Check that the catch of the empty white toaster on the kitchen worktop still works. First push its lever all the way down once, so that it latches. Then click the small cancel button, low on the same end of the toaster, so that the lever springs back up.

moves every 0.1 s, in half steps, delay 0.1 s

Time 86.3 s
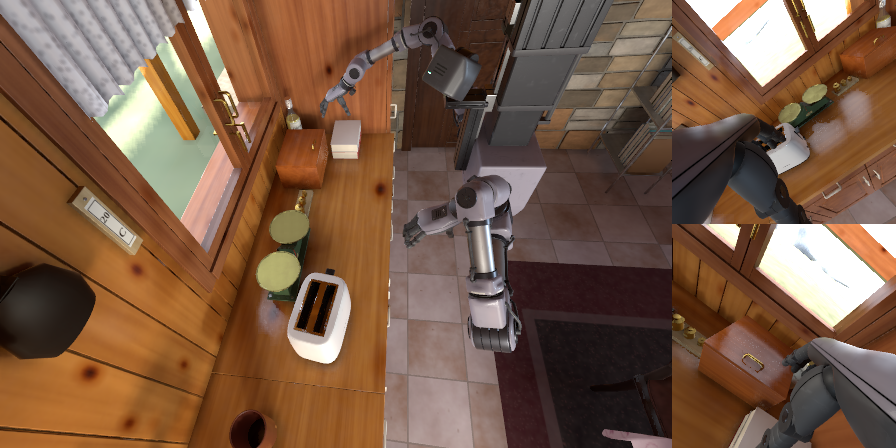C553 R474723573500600500401500513096t515488623i526605624m505606625r484606622l460602603e573645568 L543691379500600500599500487096t515512623i526395624m505394625r484394622l460398603e567691311

hold
B501503502
B502512508
B504524515
B505536523
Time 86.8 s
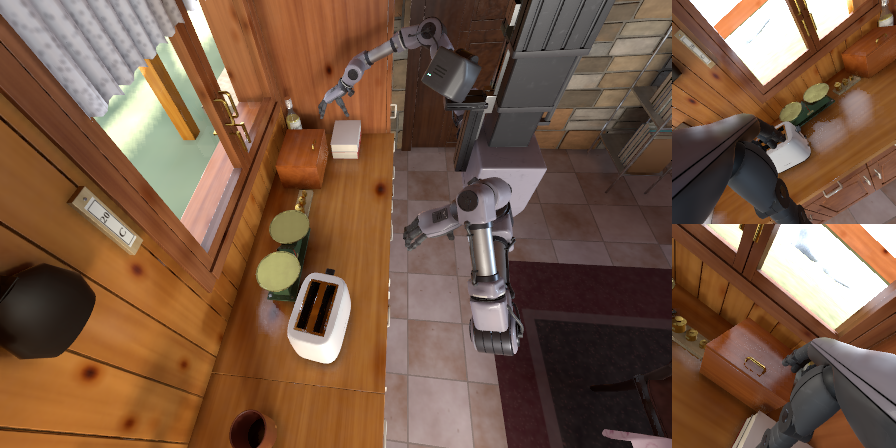C553 R472723569500600500401500512096t515488623i526605624m505606625r484606622l460602603e572645566 L543691375500600500599500488096t515512623i526395624m505394625r484394622l460398603e567691309

B507546530
B508555536
B509562539
B509567542
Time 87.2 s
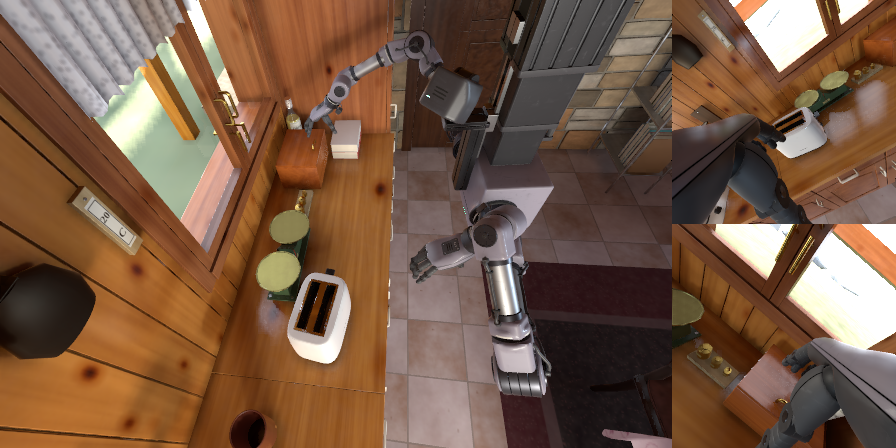C553 R456723536500600500400500503096t515488623i526605624m505606625r484606622l460602603e557645546 L544691350500600500600500497096t515512623i526395624m505394625r484394622l460398603e574691289

B509569544
B509568544
B508565542
B508558537
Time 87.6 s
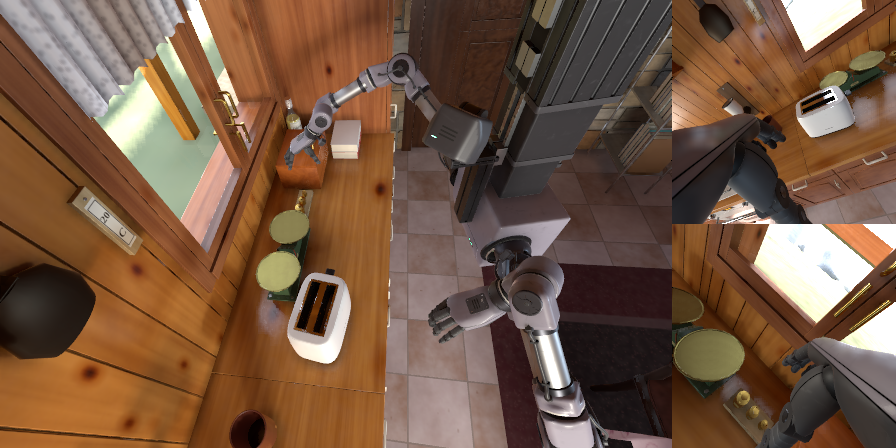C553 R440723488500600500400500490096t515488623i526605624m505606625r484606622l460602603e539645511 L550691315500600500600500510096t515512623i526395624m505394625r484394622l460398603e587691258

B507552533
B506542527
B504531520
B503519513
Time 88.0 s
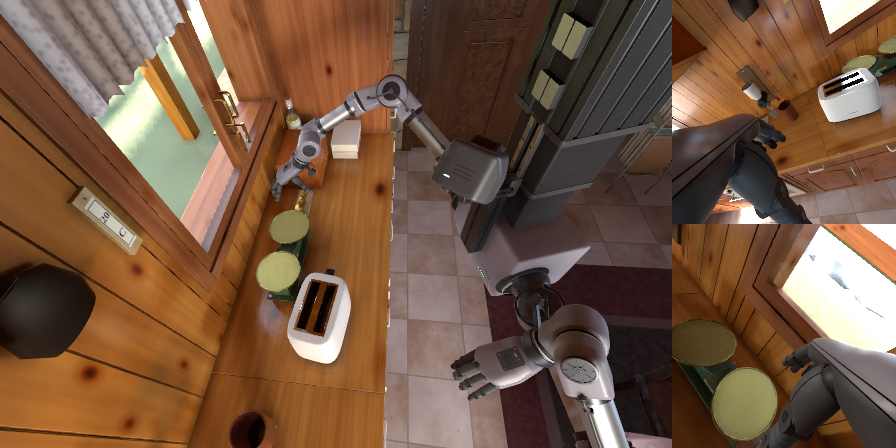C553 R432723453500600500402500481096t515488623i526605624m505606625r484606622l460602603e528645482 L557691290500600500598500519096t515512623i526395624m505394625r484394622l460398603e600691236

hold
hold
hold
hold
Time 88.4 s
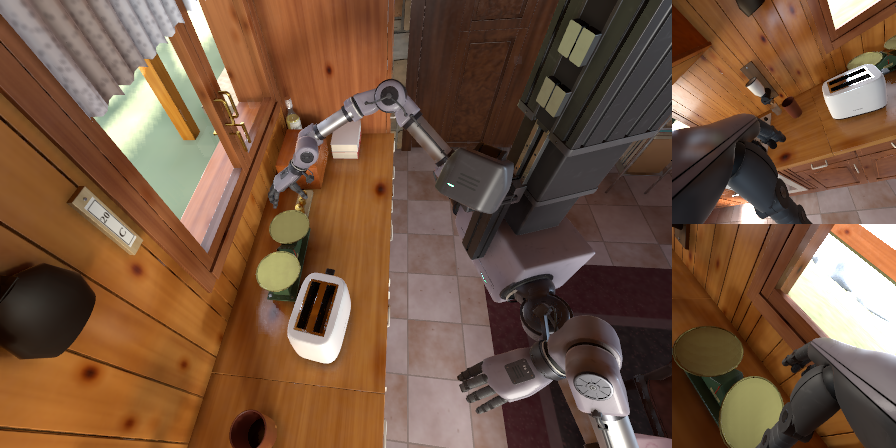C553 R431723448500600500402500480096t515488623i526605624m505606625r484606622l460602603e525645476 L559691287500600500598500520096t515512623i526395624m505394625r484394622l460398603e604691231

hold
hold
hold
Rt507504501i500503499m500501500
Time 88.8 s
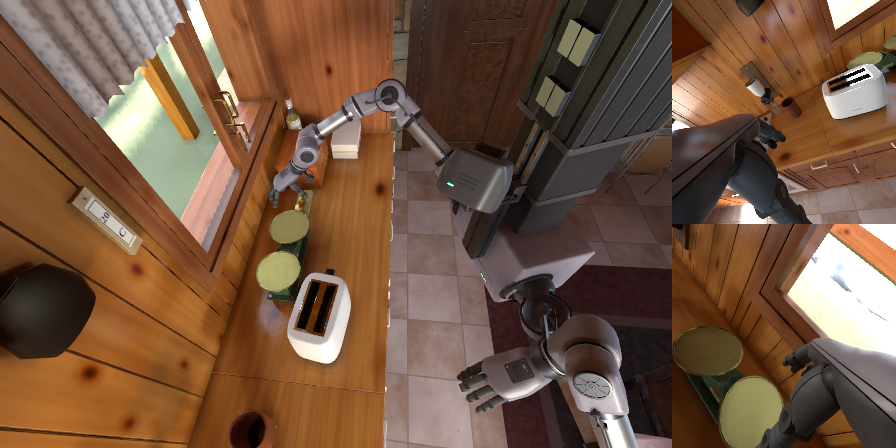C553 R431723448500600500402500480096t515488623i526605624m505606625r484606622l460602603e525645476 L559691287500600500598500520096t515512623i526395624m505394625r484394622l460398603e604691231

Rt537527501i501509496m500509499r500504499
Rt558557487i503525486m500522495r499514495l499505497
Rt551582467i504532477m500539482r497528485l498510493
Rt512589453i503529477m500536479r497531480l496517486
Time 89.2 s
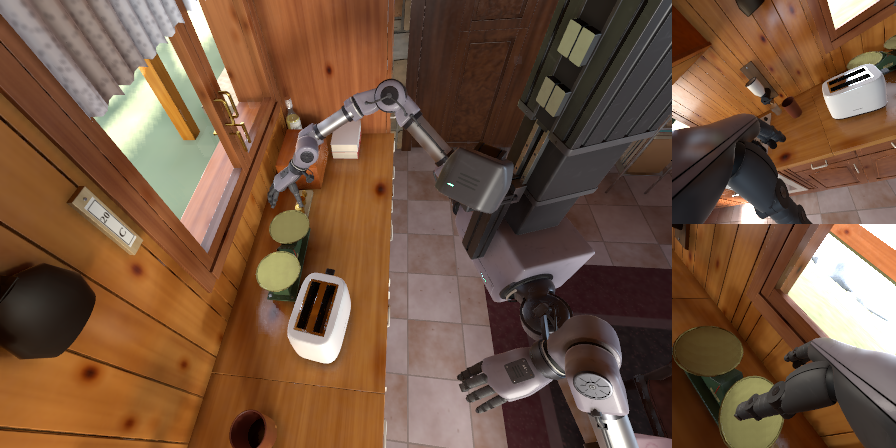C553 R431723448500600500402500480083t563523620i528620617m505622623r483615619l460604602e525645476 L559691287500600500598500520096t515512623i526395624m505394625r484394622l460398603e604691231

Rt487563463i502518482l496517484
Ri501505495m500508493r499509492l498508493
Rt487510496i500501499m500499501r500503497l499502497
Rt493498506i499492508m500468519r501489509l501498502
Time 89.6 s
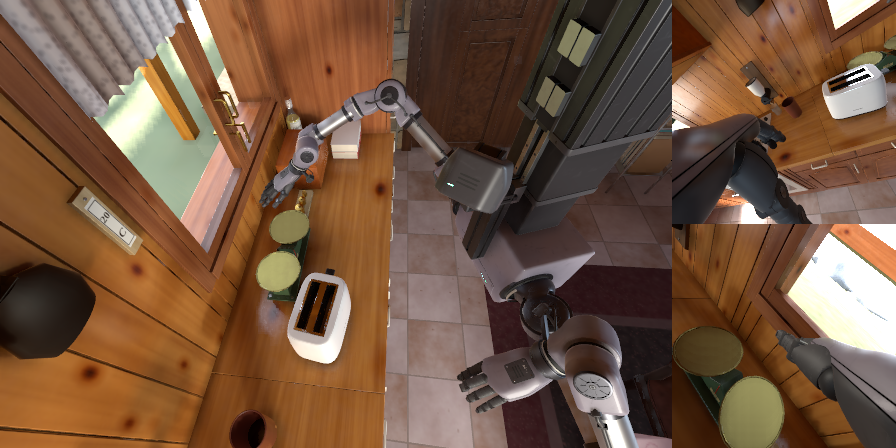C553 R431723448500600500402500480032t562599577i530641601m505651604r480641601l456620588e525645476 L559691287500600500598500520096t515512623i526395624m505394625r484394622l460398603e604691231

Rt490490513i498481515m500414513r506441520l506474516
Rt483483516i497474518m500394471r509402493l514432509
Rt477482512i498482511m500424442r507411452l516419474
Rt483488506i499489505m500470451r503453439l511444451
